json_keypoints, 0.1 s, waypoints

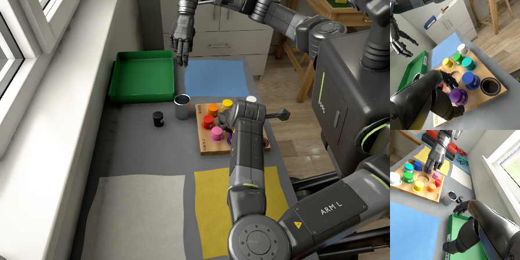R 490 -360 142, 0 0 -100, 26 97 0, 78, tips 15 0 124, 24 93 126, 6 94 126, -10 40 66, -21 39 59. L 340 -56 45, 0 0 -100, -11 99 0, 46, tips 15 -16 124, 24 -77 125, 6 -77 125, -10 -41 64, -22 -40 57. Base. Camera 476 502 687, -1 -67 -74, -100 1 0
{"right": {"points": [490.8, -359.6, 262.4, 477.8, -407.0, 142.5, 503.0, -312.4, 142.3], "thumb": [14.9, 0.3, 124.3], "index": [23.5, 92.7, 125.7], "middle": [6.2, 93.7, 125.5], "ring": [-9.6, 40.1, 66.0], "little": [-21.0, 38.9, 59.4]}, "left": {"points": [340.6, -55.6, 164.9, 336.9, -23.1, 44.8, 343.9, -88.8, 45.0], "thumb": [15.1, -16.1, 124.3], "index": [23.9, -77.3, 125.4], "middle": [5.9, -77.1, 125.4], "ring": [-10.4, -40.8, 64.2], "little": [-22.0, -39.9, 57.5]}, "base": [0.0, 0.0, 0.000]}

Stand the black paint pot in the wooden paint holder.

{"right": {"points": [490.5, -360.2, 262.5, 478.1, -406.8, 142.3, 503.0, -312.4, 142.8], "thumb": [15.0, 0.3, 124.3], "index": [23.8, 92.0, 125.6], "middle": [6.2, 92.9, 125.5], "ring": [-9.7, 40.3, 66.1], "little": [-20.9, 39.5, 58.6]}, "left": {"points": [348.9, -58.9, 205.2, 345.2, -25.6, 85.1, 352.3, -93.0, 85.3], "thumb": [15.2, -14.1, 124.3], "index": [23.8, -79.3, 125.4], "middle": [5.9, -79.1, 125.4], "ring": [-10.4, -40.9, 64.3], "little": [-21.7, -39.8, 58.3]}}
